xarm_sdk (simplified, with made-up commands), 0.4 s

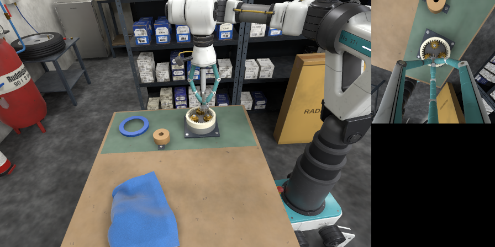R 463 -130 942, -1 1 -100, -21 -98 0, 9, tips 0 -9 199, 9 6 199, -10 6 199. Base. Camera 579 491 1374, -5 -76 -65, -99 12 -6
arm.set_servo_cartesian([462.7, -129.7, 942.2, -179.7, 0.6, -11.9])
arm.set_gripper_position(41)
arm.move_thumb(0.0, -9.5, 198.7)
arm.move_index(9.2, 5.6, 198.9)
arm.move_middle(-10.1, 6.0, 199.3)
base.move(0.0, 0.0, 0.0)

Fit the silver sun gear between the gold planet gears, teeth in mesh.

arm.set_servo_cartesian([474.8, -133.1, 930.0, -179.7, 0.2, -11.4])
arm.set_gripper_position(0)
arm.move_thumb(0.0, 3.1, 194.0)
arm.move_index(-6.6, -3.4, 192.0)
arm.move_middle(6.8, -5.0, 191.4)
base.move(0.1, 0.1, 0.0)
